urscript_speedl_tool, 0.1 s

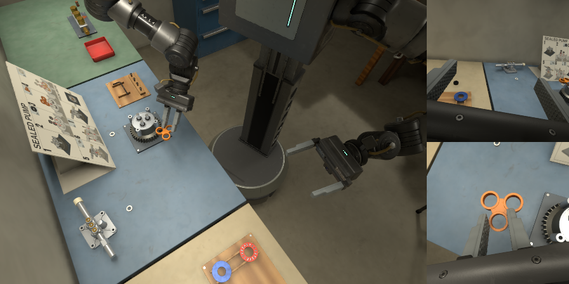R -141 706 510, -26 78 -56, -90 1 43, 26. L 223 564 274, -94 7 -33, -32 5 94, 110. Base. Camera 868, 1 84 54, 100 -1 0

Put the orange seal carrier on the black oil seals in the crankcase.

speedl(in_tool([-0.045, 0.222, -0.051, -0.17, 0.03, 0.26]), a=5) # right
rq_move(213) # right
speedl(in_tool([0.000, 0.000, 0.000, 0.00, 0.00, 0.00]), a=5) # left
rq_move(0) # left
set_base([0.000, 0.000, 0.00])
